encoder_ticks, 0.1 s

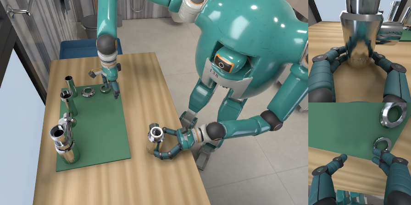R joints 88 97 -87 115 -88 65 -26, 414 -393 833, 1 0 -100, -45 -89 -1, 60, tips 0 -39 145, 12 38 146, -12 38 146. L joints 28 8 -30 101 -155 30 -106, 504 -95 785, 65 -71 -26, -74 -67 -1, 54, tips 0 36 145, 12 -36 146, -12 -35 146. Torso joints 431. Base. Camera 853 57 1508, -56 -30 -77, -55 83 7
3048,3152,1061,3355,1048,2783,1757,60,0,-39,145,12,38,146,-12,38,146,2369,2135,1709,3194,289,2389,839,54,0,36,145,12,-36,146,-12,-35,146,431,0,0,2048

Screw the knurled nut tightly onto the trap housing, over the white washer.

3009,3194,1053,3331,1058,2749,1534,62,0,-40,145,12,39,146,-12,39,146,2368,2135,1709,3194,290,2388,839,39,0,-2,131,12,-4,136,-12,-5,138,431,0,0,2048
